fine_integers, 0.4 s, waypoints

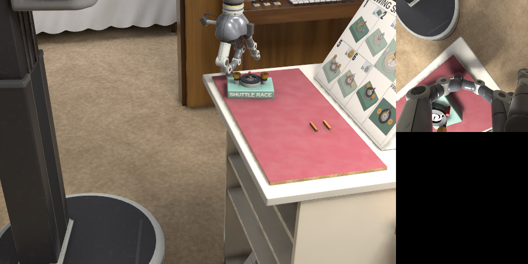R 517 97 35, 0 0 -100, 52 85 0, 0, tips 0 -12 158, 30 121 160, 0 8 160, -30 117 164. Base. Camera 386 -1414 717, 2 86 -51, 100 -2 -1
51745,9683,3492,-8496,-30244,33,0,0,-1238,15759,3034,12077,16036,0,777,15969,-3034,11678,16376,0,0,0

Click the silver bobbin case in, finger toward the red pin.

51727,9642,4532,-8499,-30241,34,0,0,-931,15620,3034,11736,16252,0,268,15747,-3034,12084,16051,1,0,3
